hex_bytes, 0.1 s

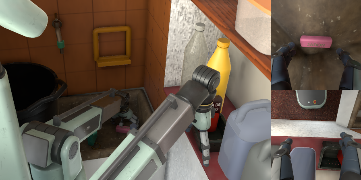R 202 736 756, 0 100 0, -31 0 95, 126, tips 0 -75 146, 12 74 147, -12 74 147. L -24 1171 1345, 6 94 33, -98 0 20, 114, tips 0 66 145, 12 -65 147, -12 -65 147. Camera 1228, 1 58 82, 100 -2 0

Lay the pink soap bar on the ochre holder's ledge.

8008008008008008000008008008008008008008008008008208068387F47DB80918C800800800800800800800800800
